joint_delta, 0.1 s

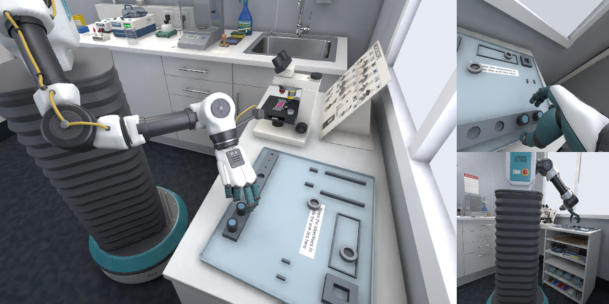R joints 0 43 88 7 -87 88, 360 -594 911, 0 1 -100, 2 -100 -1, 61, tips 15 9 125, 24 84 126, 7 85 125, -10 40 66, -22 39 60. Torso joints 448. Base. Camera 181 -937 1382, 30 70 -65, 91 -41 -3

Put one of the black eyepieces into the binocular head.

R489492484486522516499t500500500i500500500m500500500r500500500l500500500 B500500500
